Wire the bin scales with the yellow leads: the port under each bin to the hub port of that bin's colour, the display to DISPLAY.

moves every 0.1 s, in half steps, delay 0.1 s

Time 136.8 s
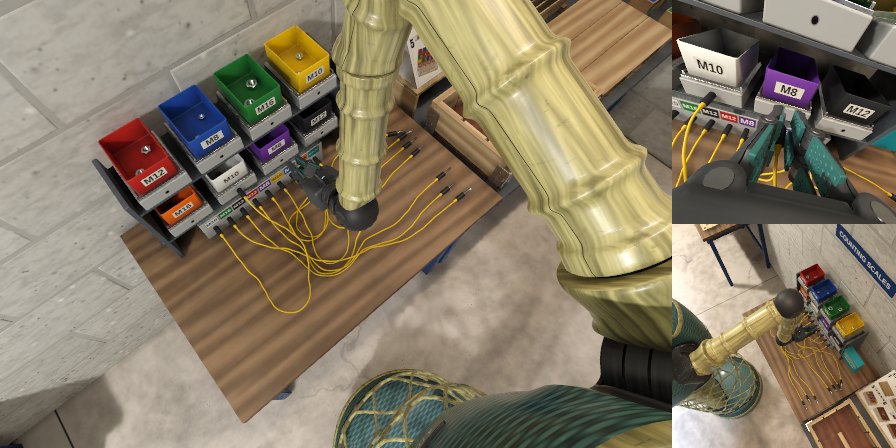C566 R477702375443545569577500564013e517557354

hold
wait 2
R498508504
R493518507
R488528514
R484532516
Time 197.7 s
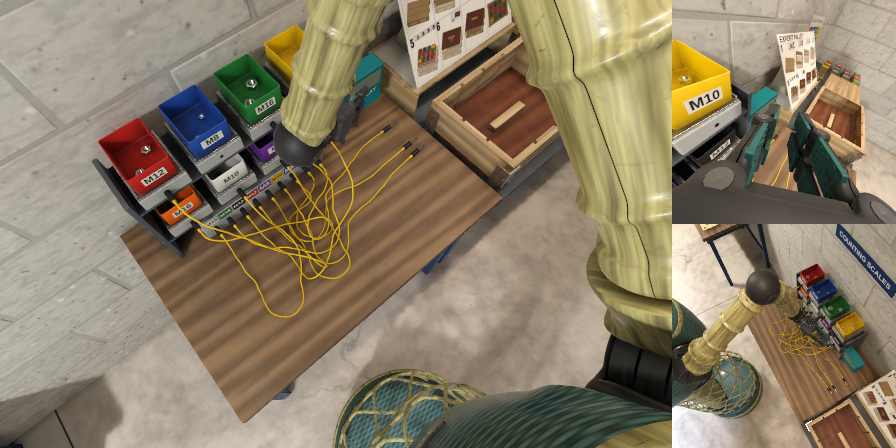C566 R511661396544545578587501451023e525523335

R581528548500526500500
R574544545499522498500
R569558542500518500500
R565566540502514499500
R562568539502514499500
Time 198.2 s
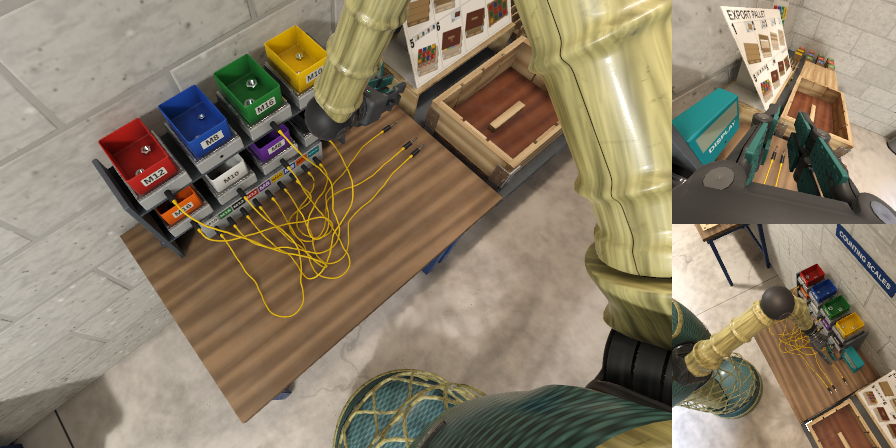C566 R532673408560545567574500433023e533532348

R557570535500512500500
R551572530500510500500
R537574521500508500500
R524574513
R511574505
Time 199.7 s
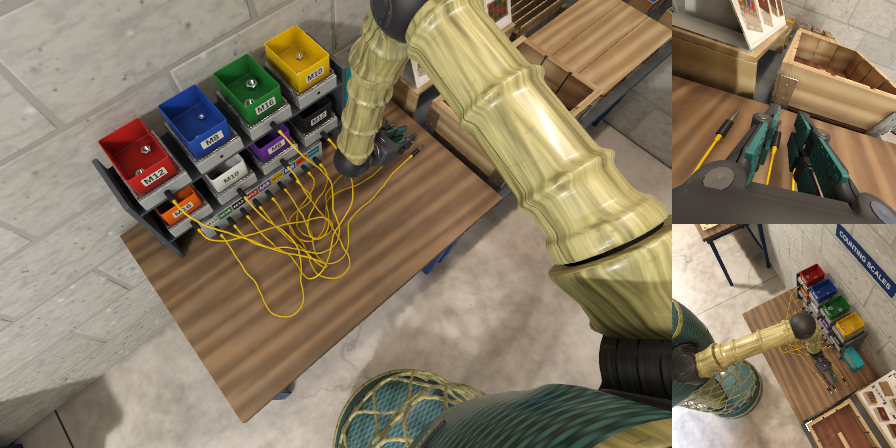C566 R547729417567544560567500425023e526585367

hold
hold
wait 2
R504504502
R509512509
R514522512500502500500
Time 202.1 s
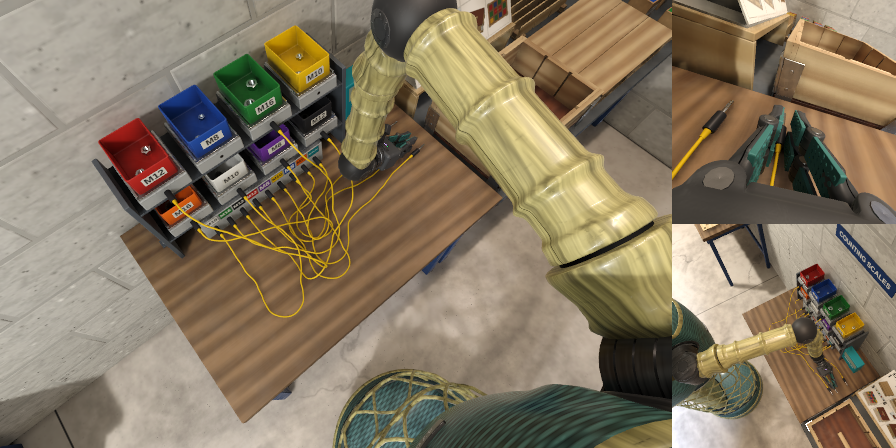C566 R550738420567544559566500425013e527595369

R499456498
R498438497
R494422495499498498500
R487410492499496498500
R483402490502494499500
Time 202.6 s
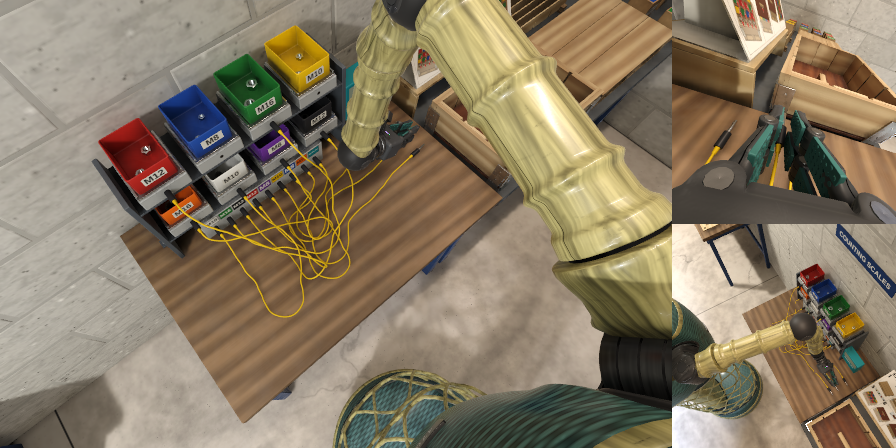C566 R549722420566545560567500426013e529581368

R481398487502494499500
R480394485500494500500
R478394483500494500500
R477396485502492499500
R470400482500488497500
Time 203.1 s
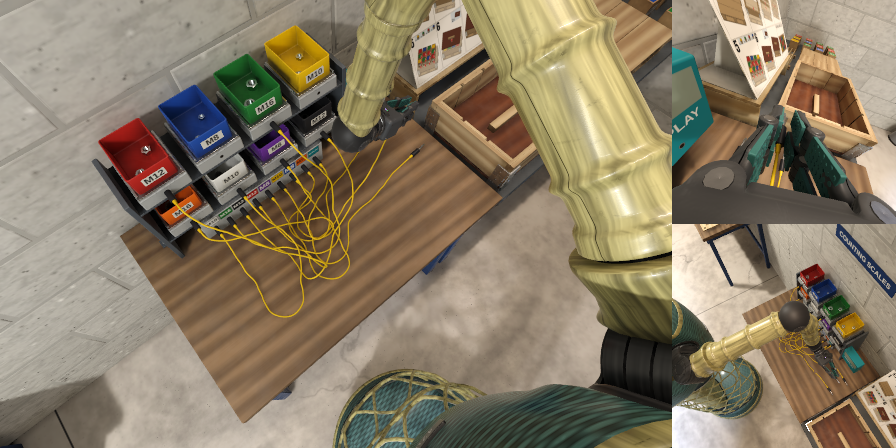C566 R543694416561545565572500431013e532554361

R464408477500484497500
R456414470502478499500
R447422464500472500500
R439432460500468500500
R434438456500464500500
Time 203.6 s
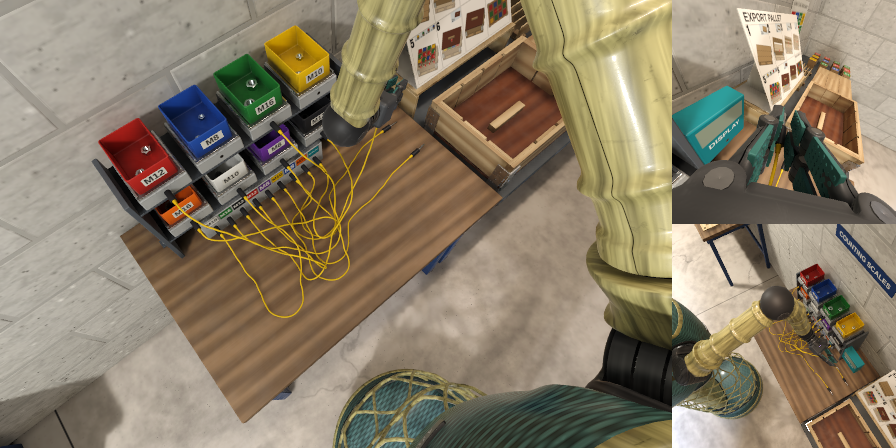C566 R531670408547545576585500448013e534531348

R432450453500462500500
R431462451500462500500
R430476447500462500500e491474467
R430490447500464500500
R431498444500464500500
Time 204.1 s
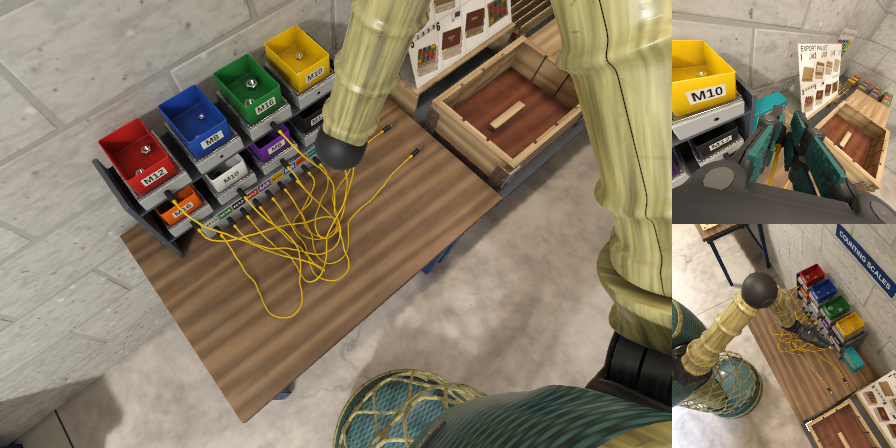C566 R512659394517545588598500481013e532518335

R429500445500462500500
R428500443500462500500
R429500442500462500500
R429502442498462501500
R429502442498462501500e493500493
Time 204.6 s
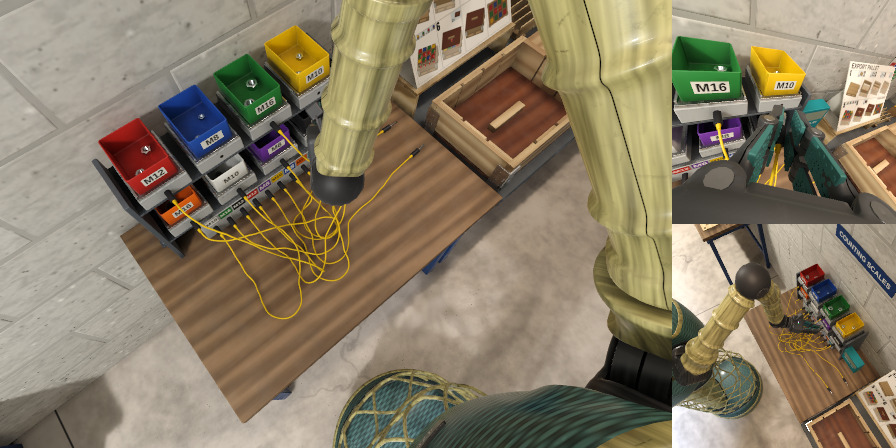C566 R492659379486544588599499516013e525516328

R429500442500462500500
R429500442500462500500
R429502445498464501500
R428504451498468501500
R428508458501472502500
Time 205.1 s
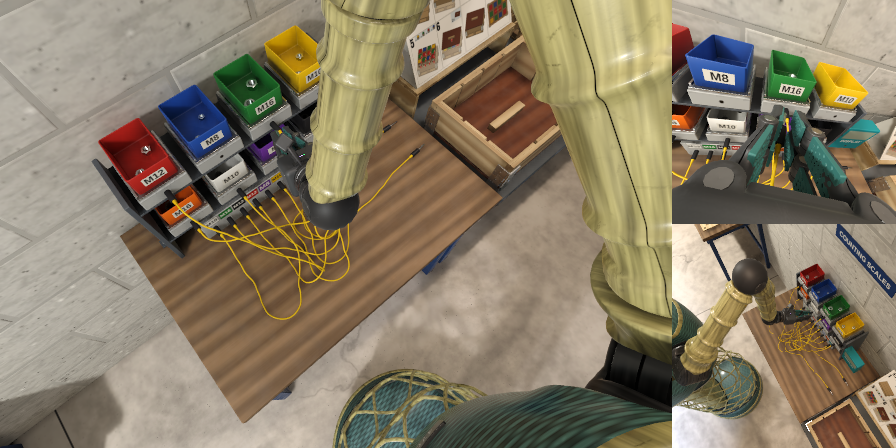C566 R473660363457545578588500548013e522516324

R426512465501478502500
R429516469500484500500
R437514476500488500500
R451510483498490501500
R467508489498494501500
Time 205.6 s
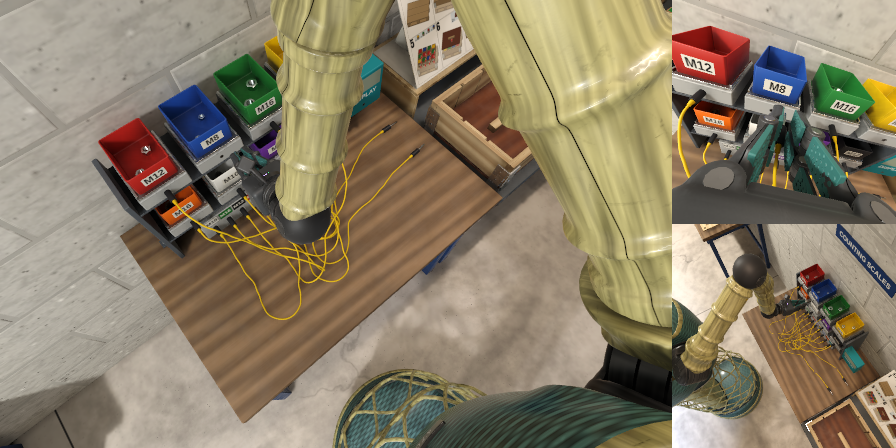C566 R454663355444544570578500562013e513520321

R484506494500496500500
R493502497
hold
hold
hold
hold
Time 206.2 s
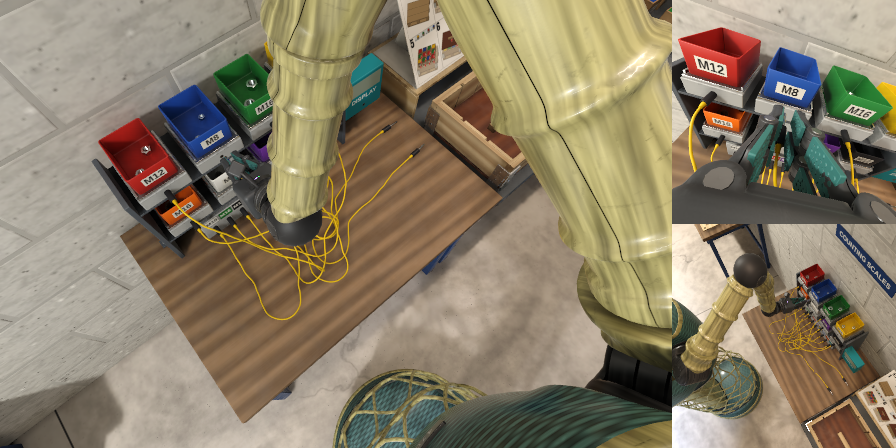C566 R451664354443544569577500564013e511522321

hold
R497508502
R493518507
R488528514e491528521
R484534516e489532525
R486526518500498500500e490524517
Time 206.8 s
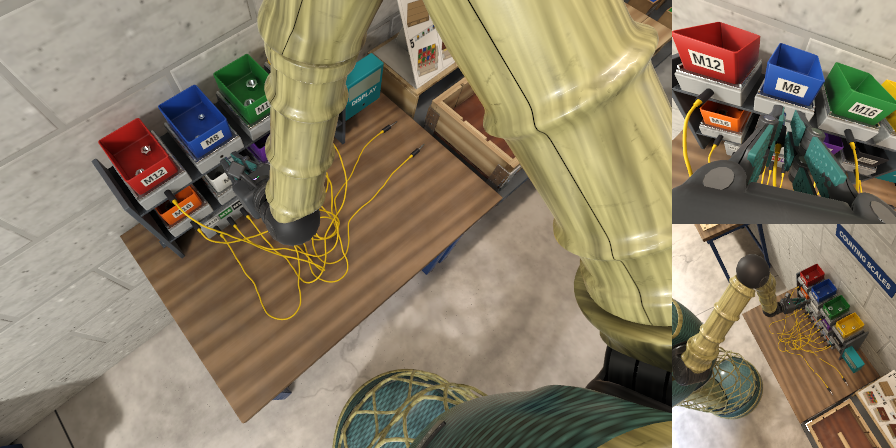C566 R449668355443545569577500564013e510525323

R487514516
R486504515
R486500515
R482500520
R480500524
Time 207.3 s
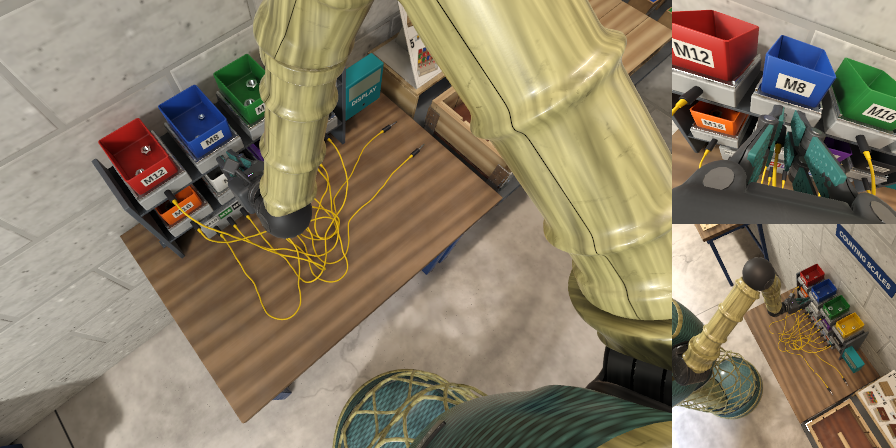C566 R445672360442545568576500565013e508530326

R480498524
R479498525
R479500525
R483500522501500502500
R484498519
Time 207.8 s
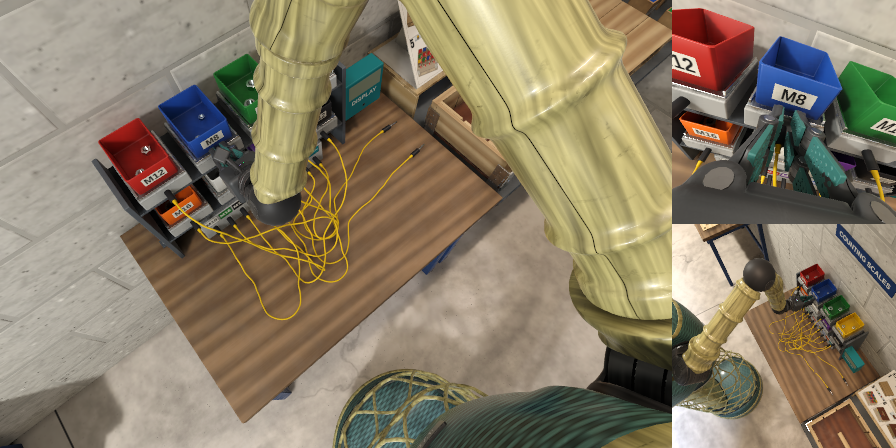C566 R441672365443546568576500565013e508530326

hold
hold
R495498506
R503498498
R504498495
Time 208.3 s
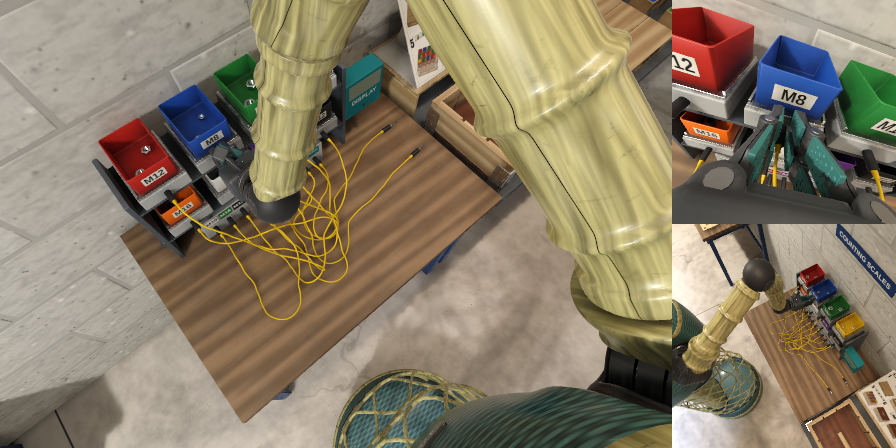C566 R441672365443547567576500565013e509530326

hold
hold
R502498499
hold
hold
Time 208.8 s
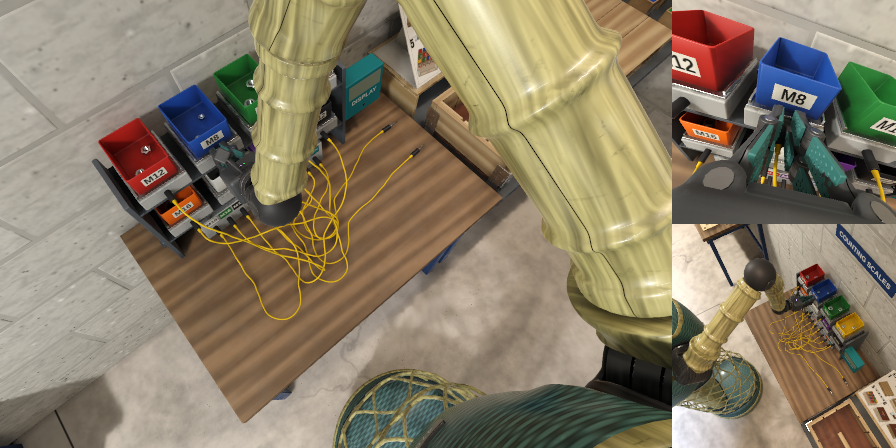C566 R442672365442545568576500565013e508530327

hold
R500500500
hold
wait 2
R502500499500500500512
hold
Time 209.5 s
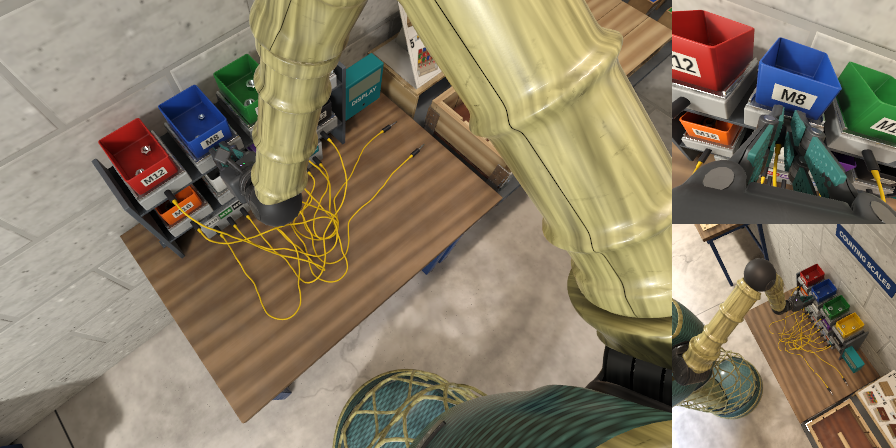C566 R442672365442545568576500565013e508531327

hold
hold
R499498498
R504492495
R509484491
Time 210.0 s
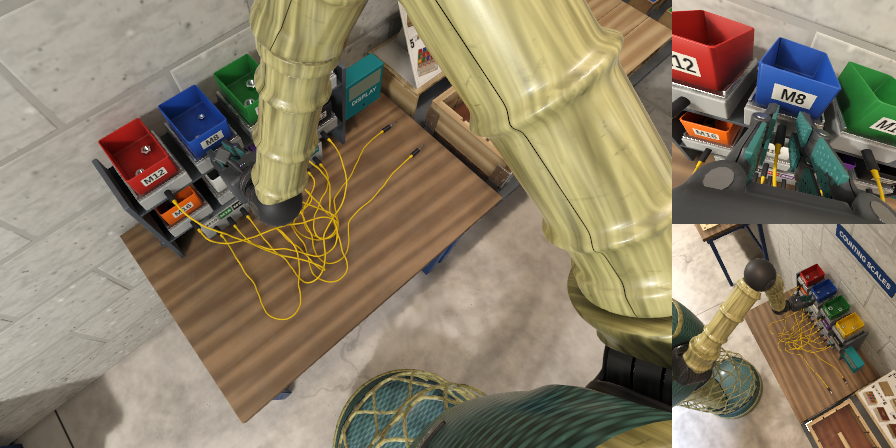C566 R442671365442545568576500565025e508530327

R515476490500502500500
R523470491500506500500
R536470499500512500500
R550474508500518500500
R562480522500526500500
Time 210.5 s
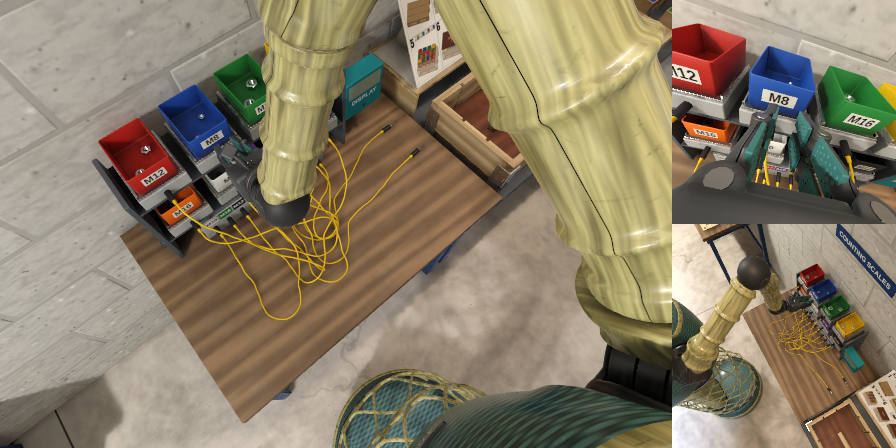C566 R449665363446545571580500560025e512524323

R572486532502532499500
R577490539502536499500
R579494539500536500500
R582494540500538500500
R583494541500538500500e514496510
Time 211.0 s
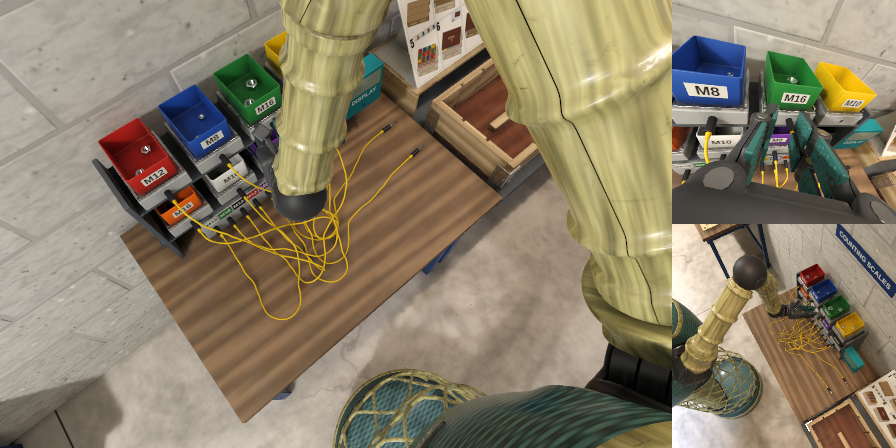C566 R469662372470545584594500533025e515519322

R582496540502538499500e515498514
R581498538502538499500
R582498540500538500500
R579498539500538500500
R582500540502538499500
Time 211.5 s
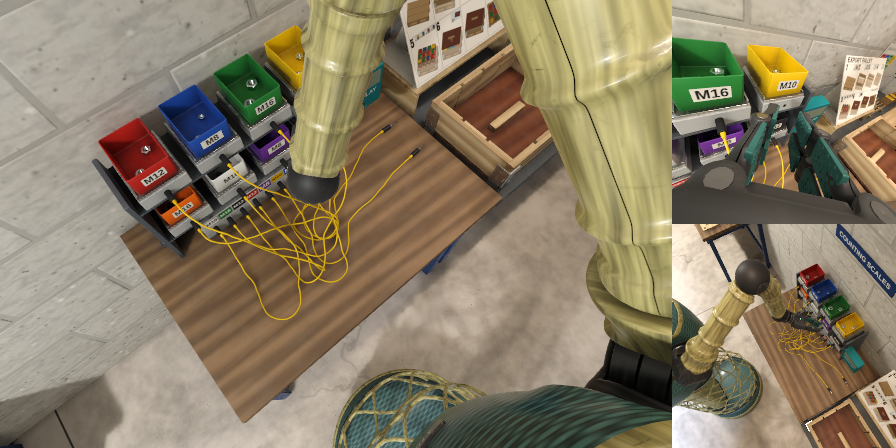C566 R492661383501545589600500499025e520518325

R582500540502538499500
R581500538500538500500
R581500538500538500500
R582498540500538500500
R579500539500536500500
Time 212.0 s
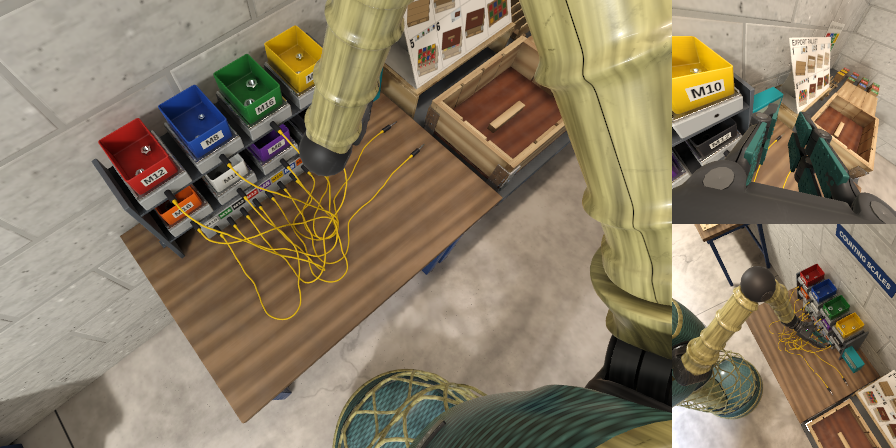C566 R515661393531545584594500465025e526519331

R578510538500534500500
R576522534502530499500
R572536532502526499500
R566552531500524500500
R563566529500520500500
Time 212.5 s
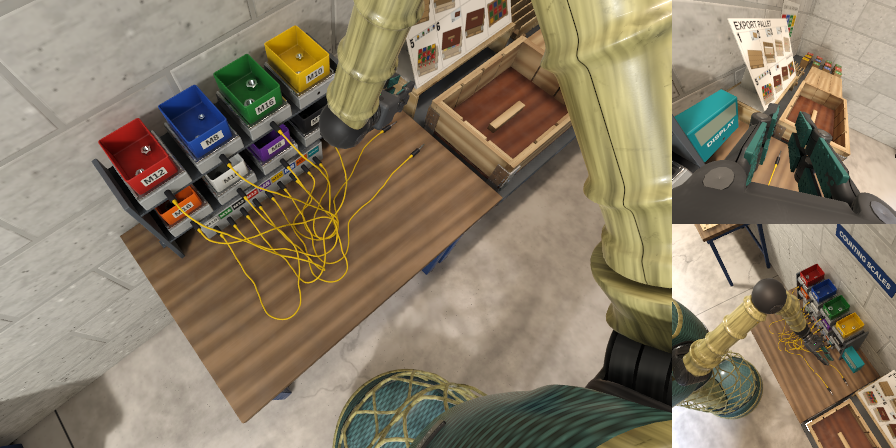C566 R536667403554545571580500440025e532525341

R560576529500516500500e506570557
R555578525500514500500e508572556
R547578521500510500500
R536578513500508500500
R523576508500506500500
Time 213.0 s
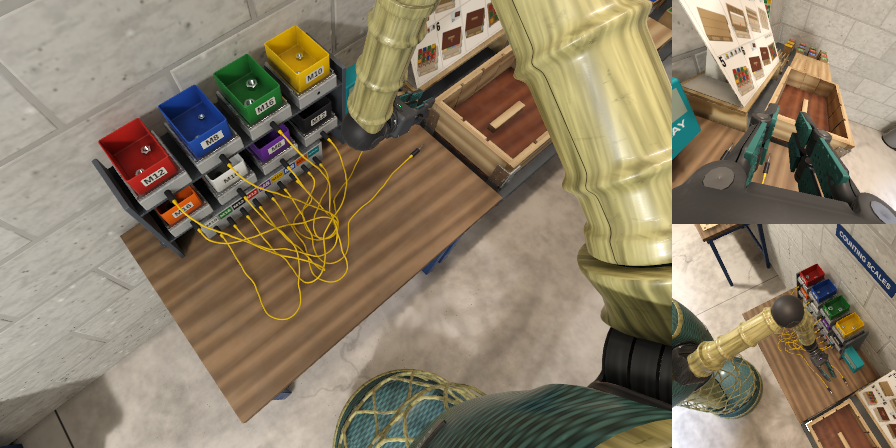C566 R551688410563544563571500429025e533543356

R511576505
R503578500
R499578498
R499578498
R499576498
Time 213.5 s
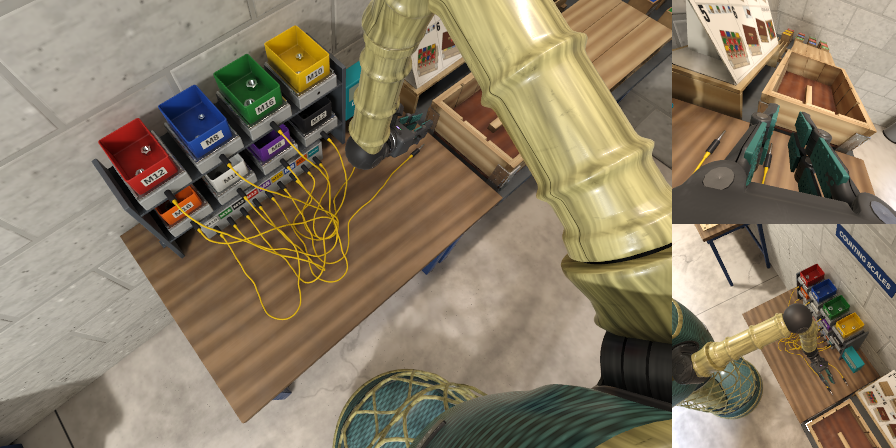C566 R553710411565544562569500428025e529564363

R499574498
R499566498
R500554497
R500536497
R499522498
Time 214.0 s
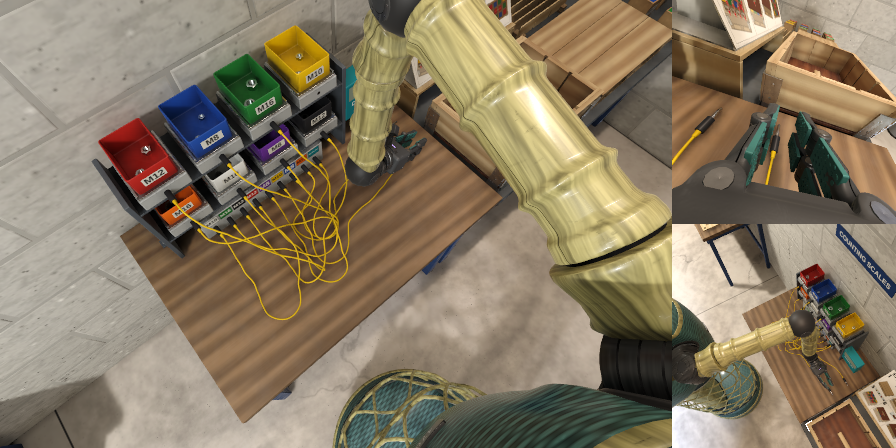C566 R553728411565544562569500428025e525582366

R499510498
hold
hold
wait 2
R502504503
R505512507
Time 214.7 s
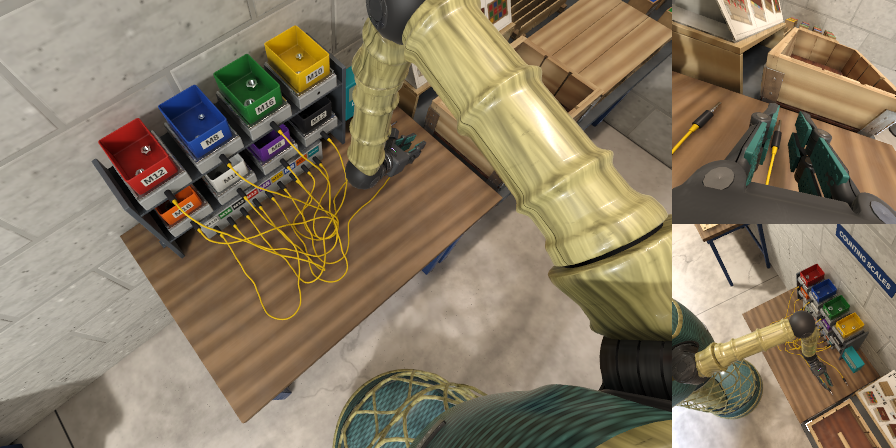C566 R553730411565544562569500428025e524585367

R510522510
R511528512
R509526509
R504522502
R500516500
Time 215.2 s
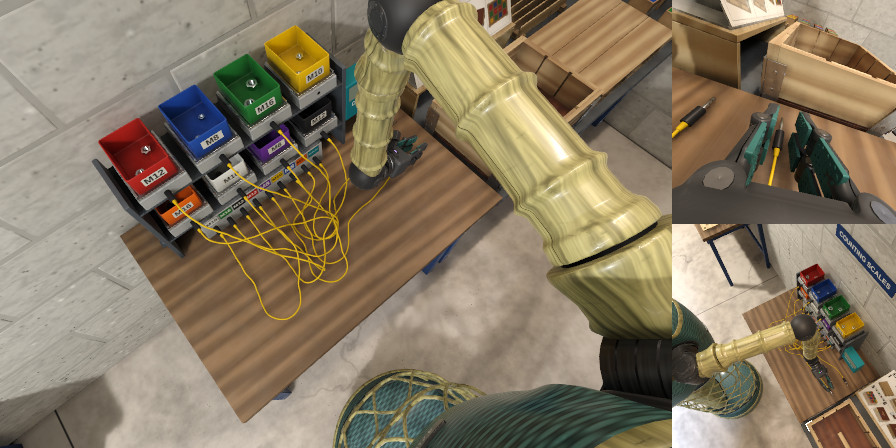C566 R555736414565544562569500428025e525591368

R499510498
R502504499498500501500
hold
hold
R499500498
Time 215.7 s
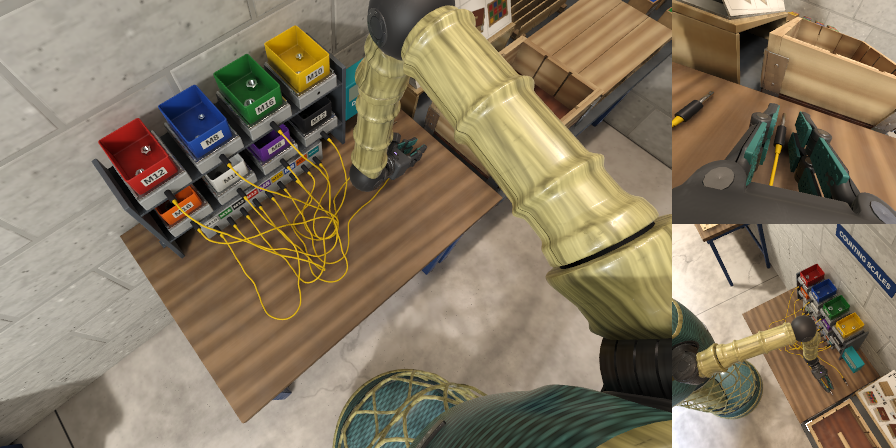C566 R556738414565545562569500428025e525593368

R499500498500500500490
R499500498500500500490
R500500500500500500490
R500500500500500500486
hold
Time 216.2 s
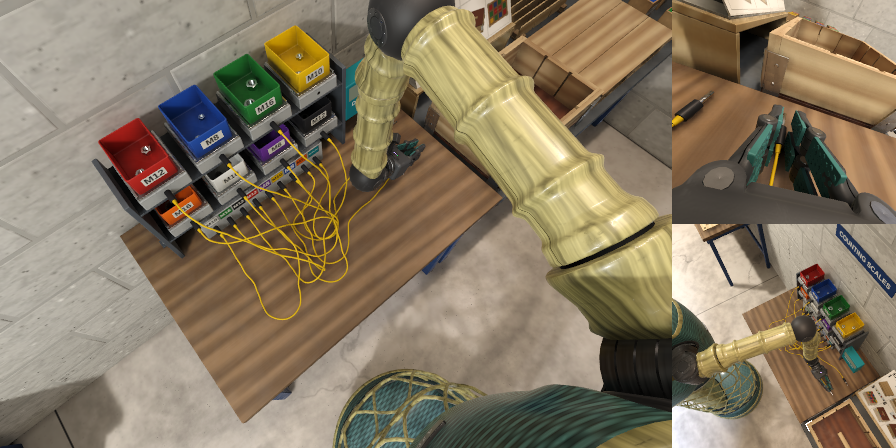C566 R555738414565545562569500428014e525593368

hold
hold
R500492500
R500482500
R500464500
R499448498
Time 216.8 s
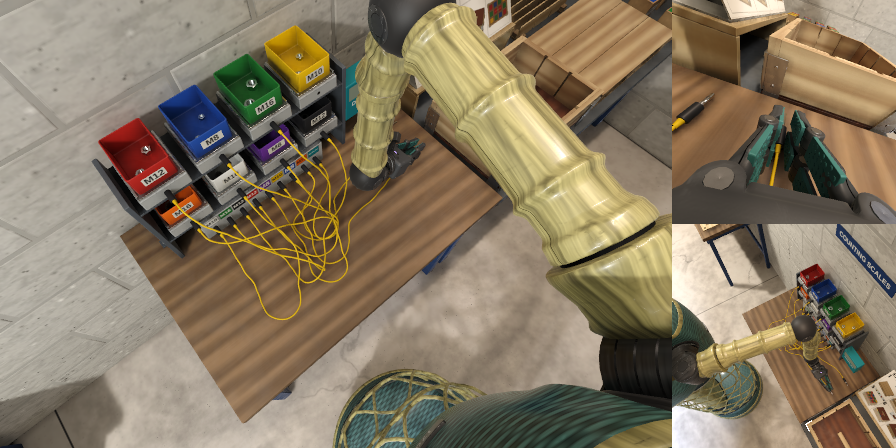C566 R555737414565545562569500428013e526591368

R496430498500498500500
R496418498
R494406499502496499500
R492398499502494499500
R488396496502494499500
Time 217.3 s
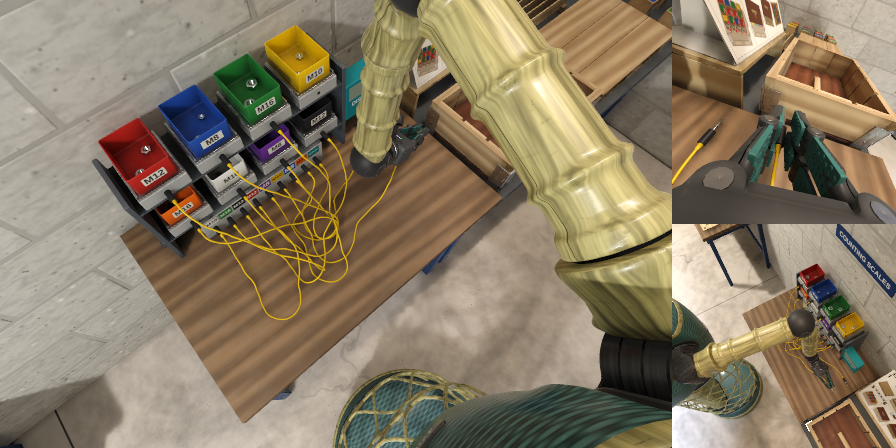C566 R555717414563545563571500430013e528572366

R488394496502494499500
R488394496502492499500
R487396495499490498500
R484402494500486500500
R479408495502482499500
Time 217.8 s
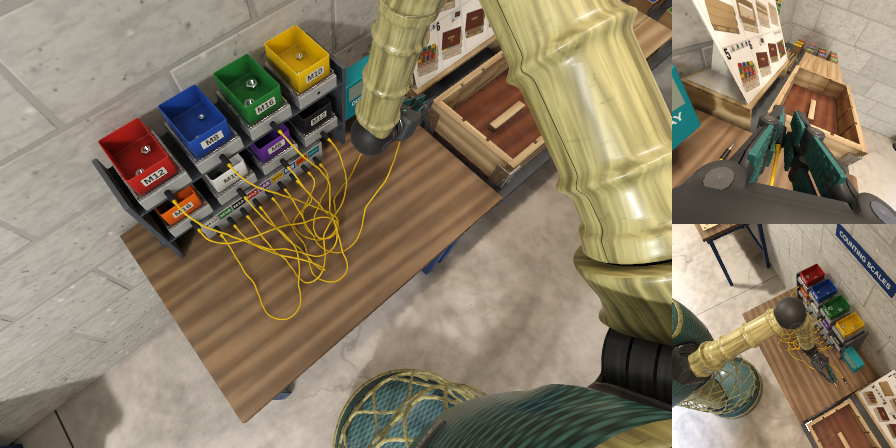C566 R551689412557545568577500436013e533544357

R473416493502474499500
R467426489500470500500
R465434488500466500500
R466442490502464499500
R465456488502462499500
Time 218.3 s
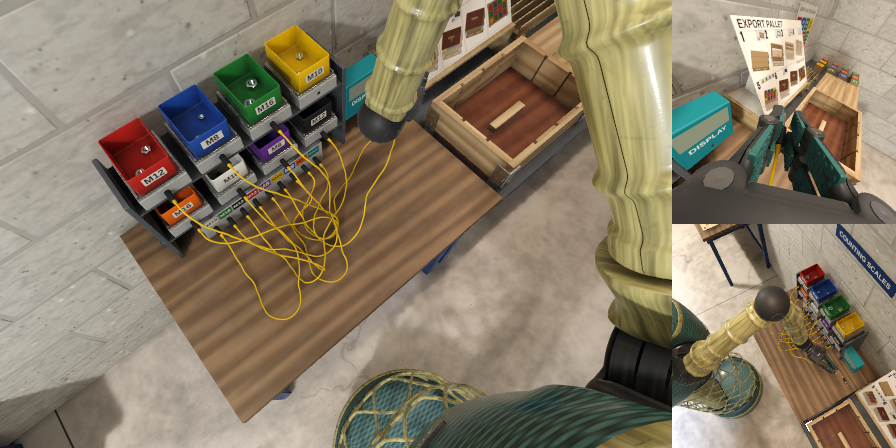C566 R543667410538545580590500457013e539523345

R462470485500464500500
R461484483500464500500
R461492483500462500500
R463498482500462500500
R464500484500464500500e535498514
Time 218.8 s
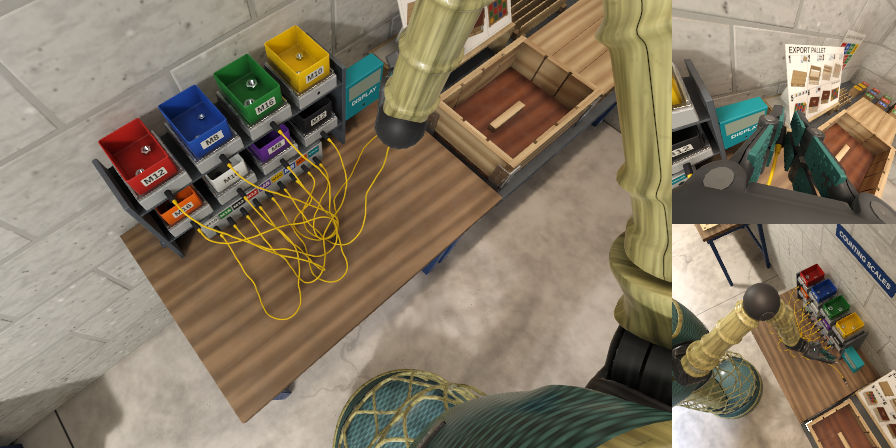C566 R533659406508545589600500491013e544515340

R464500481501464502500e537500518
R464500481501462502500
R464500481500462500500
R463500482500462500500
R461500483500462500500
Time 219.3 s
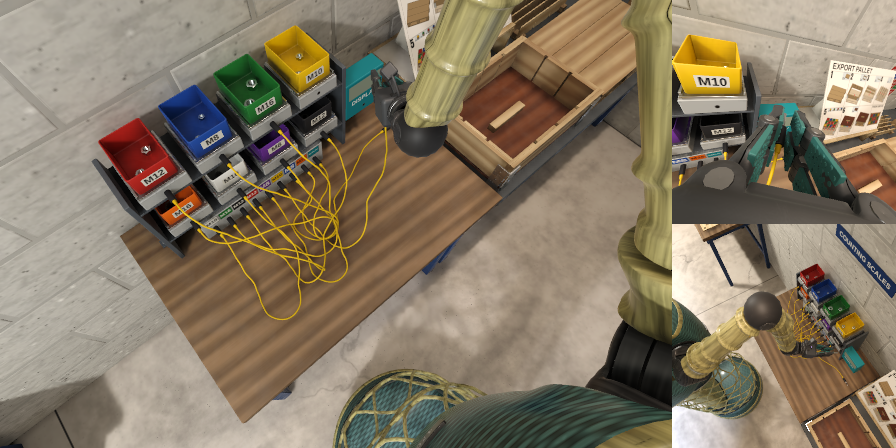C566 R523659401478545587597500525013e552515343

R461502483498464501500
R458508486498466501500
R453512489500468500500
R449516494500474500500
R452516498500480500500
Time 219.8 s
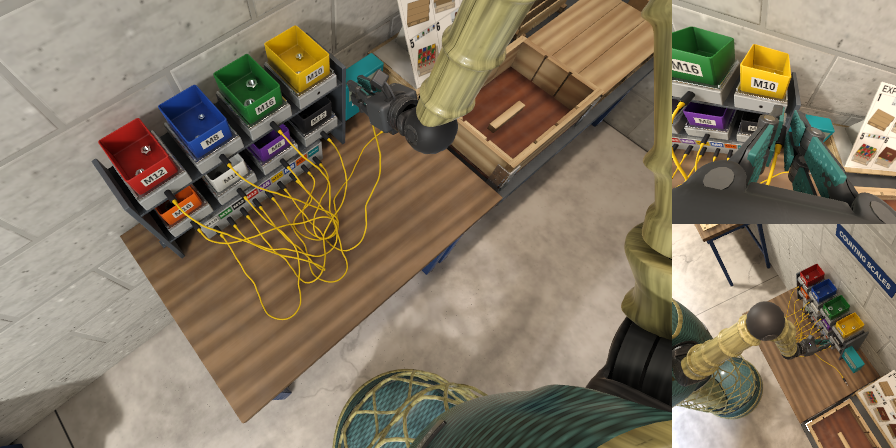C566 R511661397451545575583500555013e559516347

R464514498500488500500
R477510502500492500500
R488504501
hold
hold
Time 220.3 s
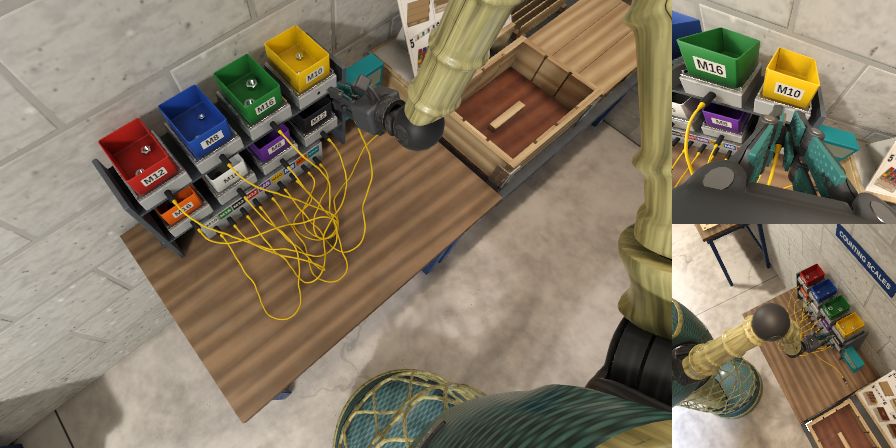C566 R503664397443545569577500564013e557520350

hold
hold
R500502500
R497508502
R492518506
R487528512500498500500
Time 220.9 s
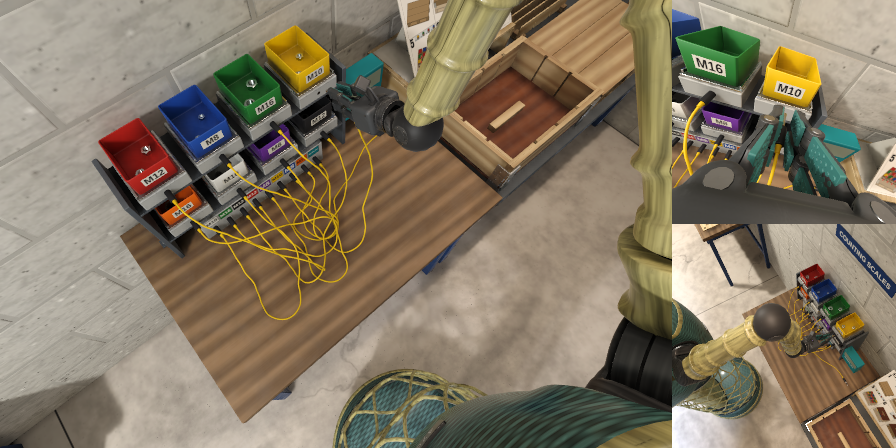C566 R502665397443545569577500564013e556521350

R483534517
R483528517499498498500
R484516516
R485504513
R485500513
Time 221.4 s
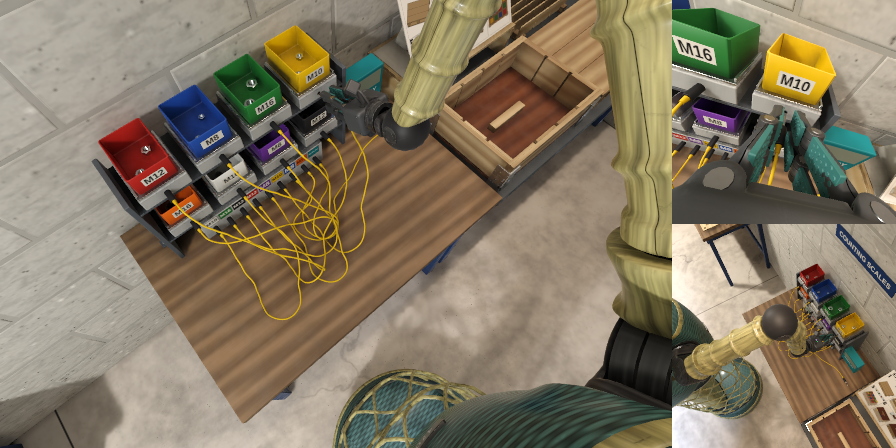C566 R498672402442546568576500565013e553527354

R483498517501500502500
R480498524
R479498525502498503500
R477498526
R475498527
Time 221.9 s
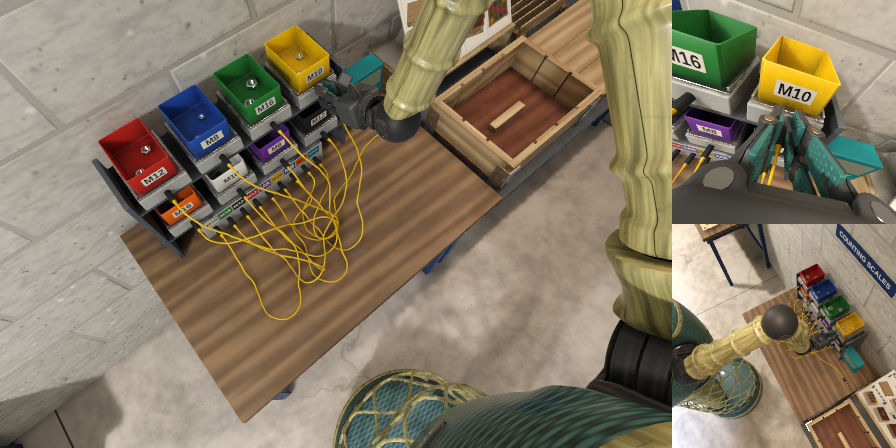C566 R494672407441545567575500566013e552529355

R479500522
hold
R484500519
hold
hold
R493500507
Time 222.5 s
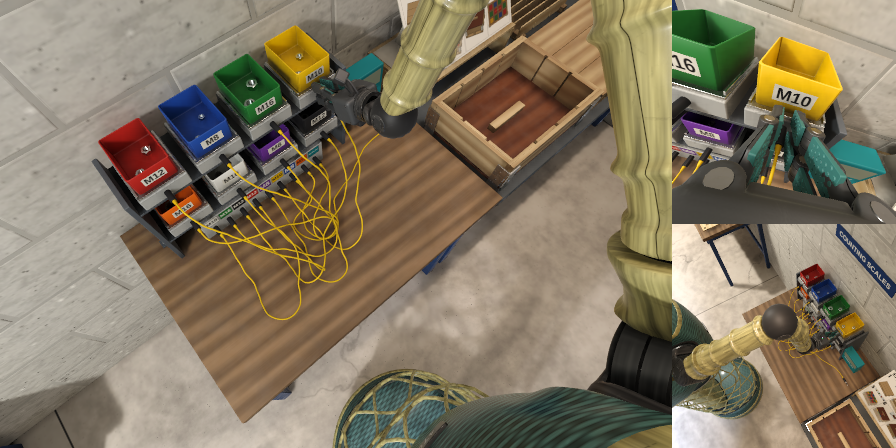C566 R493672408442546567575500566013e551529355

R502500496
R504500495
hold
hold
R499498496500500500516
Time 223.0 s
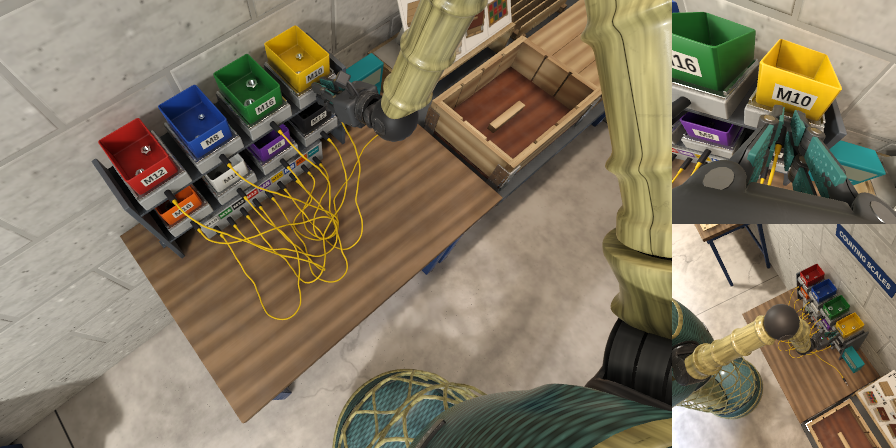C566 R493672408441544568575500566013e551530355

hold
hold
R500500497
R502498496
R504492495
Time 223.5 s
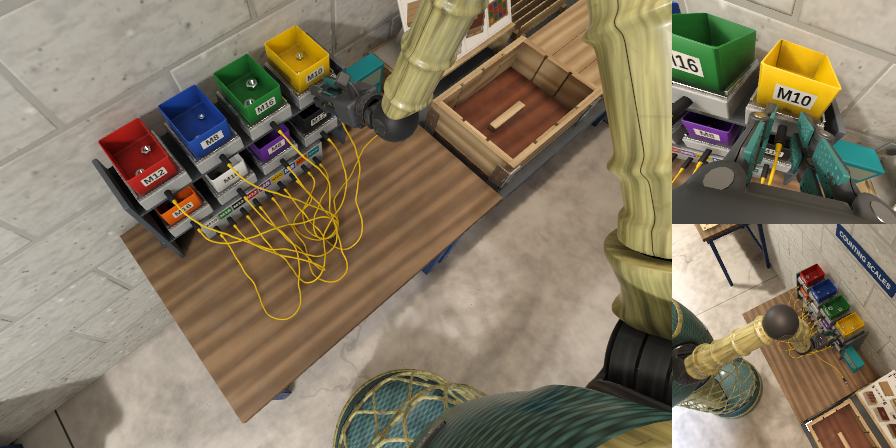C566 R494672407441544568575500566029e551530355

R509482491500502500500
R513472488500504500500
R519466489500508500500
R527468490500514500500
R533474498500522500500
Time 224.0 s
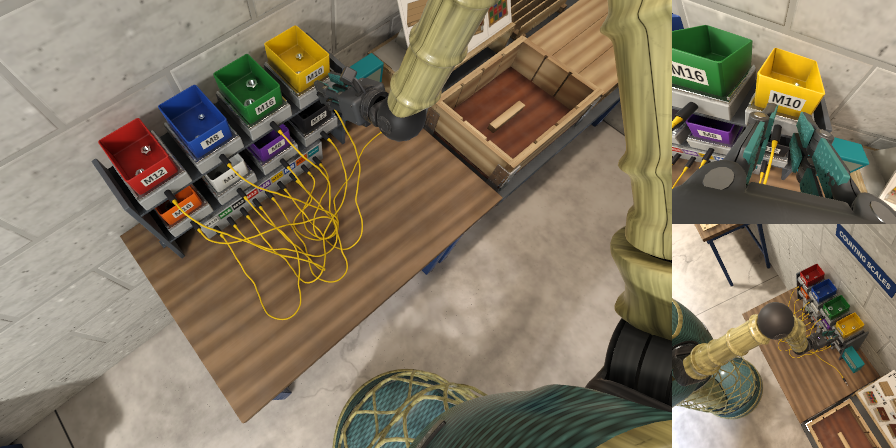C566 R498666405444544570578500562029e553524352

R538482505500530500500e485480476
R540486511500534500500
R543490511499536498500
R541492513499538498500
R538494515500538500500
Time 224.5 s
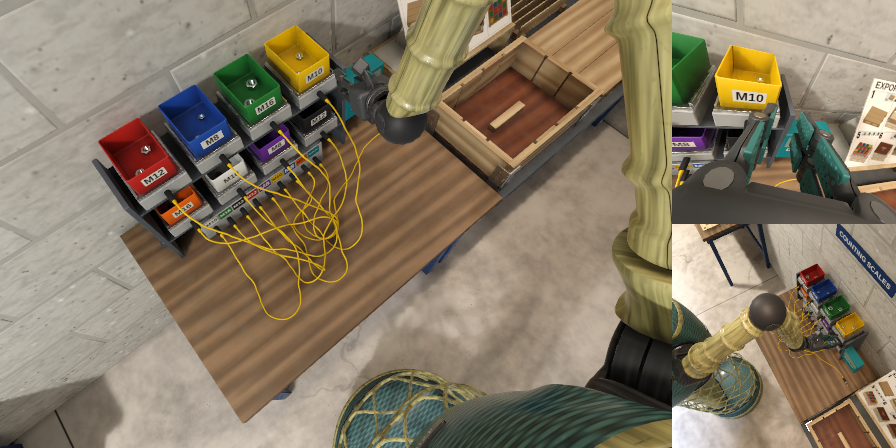C566 R509662407467545583593500537029e549519345

R536496519500538500500
R533500523499538498500
R533500523499538498500
R532500524502538499500
R532500524502538499500
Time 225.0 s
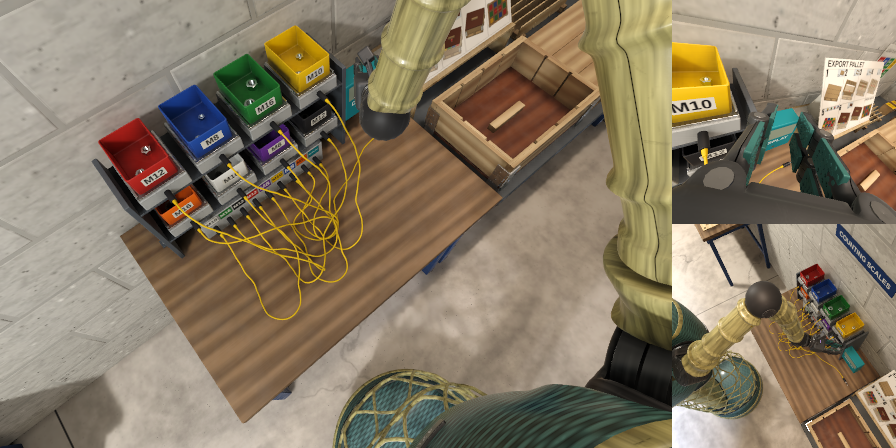C566 R519661413497545589600500503029e540518340

R530500525500540500500e470510492
R530500525500540500500
R530502525500538500500
R530512525500534500500
R526526526500532500500
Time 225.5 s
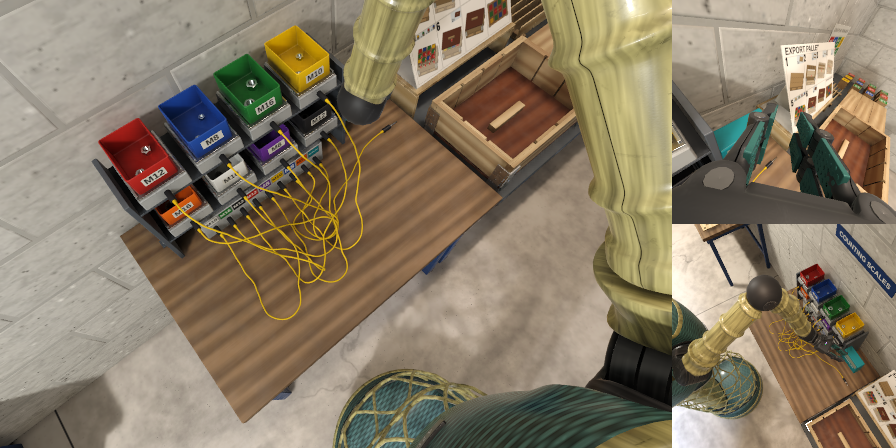C566 R527661420528545585595500468029e532521338

R523546528500528500500
R518566532500524500500
R515582531500520500500
R512592531500516500500
R509592526500512500500
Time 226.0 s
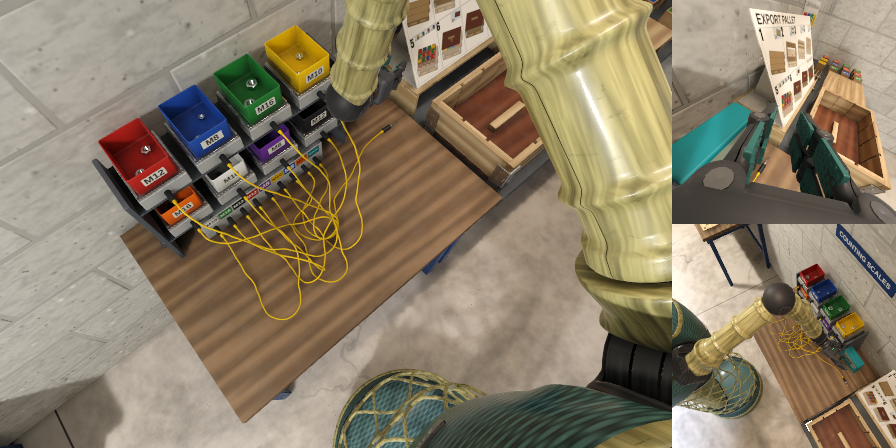C566 R533678428547545576585500447029e526537347

R507590517500508500500
R504584509500504500500
R501582504500502500500
R498580501
R499580498
